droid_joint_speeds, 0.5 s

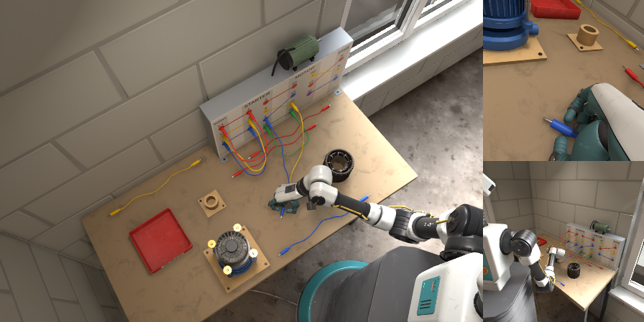R joints 7 11 101 34 -71 0, 472 -201 -5, -6 35 -93, 99 16 0, 10, tips 18 29 105, 18 65 107, 6 43 74, -9 41 66, -21 39 60. Torso joints 422. Base. Camera 414 201 1418, 18 -35 -92, -94 -35 -5

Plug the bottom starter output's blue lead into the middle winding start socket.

[0.00, 0.00, 0.00, 0.00, 0.00, 0.00, 0.97, 0.000, 0.010, -0.001, 0.002, -0.014, 0.001, 0.000, 0.000, 0.000, 0.000, 0.000, 0.000, 0.000, 0.000, 0.000, 0.000, 0.000, 0.000, 0.000]
